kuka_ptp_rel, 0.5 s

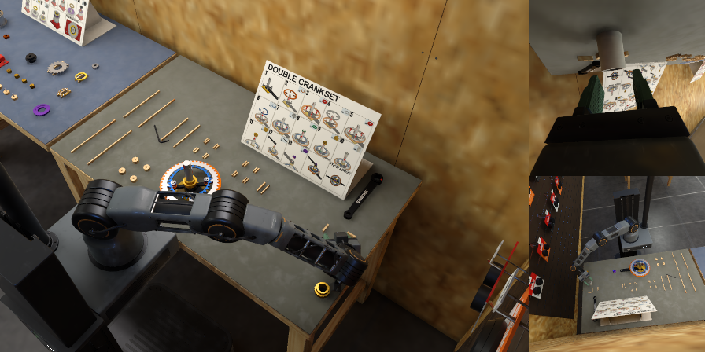R joints 64 75 48 52 79 57, 445 -461 65, 62 48 -62, -62 79 0, 46. Torso joints 584. Base. Camera -278 -723 1273, 51 36 -78, 58 -82 0

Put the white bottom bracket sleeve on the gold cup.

PTP_REL {A1 0.05, A2 1.77, A3 -1.39, A4 0.04, A5 -0.21, A6 -0.33}
